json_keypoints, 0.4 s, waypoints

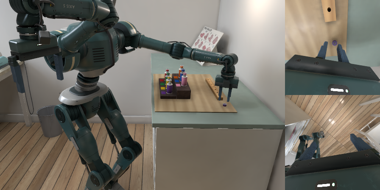R 340 -486 338, 0 0 -100, 0 -100 0, 110. L 616 350 48, 0 -1 -100, 97 25 0, 32. Base. Camera 934 -822 568, -54 74 -40, 81 59 0
{"right": {"points": [340.0, -485.8, 458.1, 340.0, -420.9, 338.0, 340.0, -550.9, 338.1]}, "left": {"points": [616.7, 350.1, 167.9, 641.2, 355.9, 47.8, 591.3, 343.1, 48.0]}, "base": [0.0, 0.0, 0.000]}

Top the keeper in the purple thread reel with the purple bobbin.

{"right": {"points": [340.0, -485.8, 458.1, 339.9, -420.8, 338.1, 340.0, -550.8, 338.1]}, "left": {"points": [624.1, 350.7, 161.1, 649.1, 356.6, 41.0, 598.7, 343.7, 41.2]}, "base": [-0.1, 0.2, 0.000]}
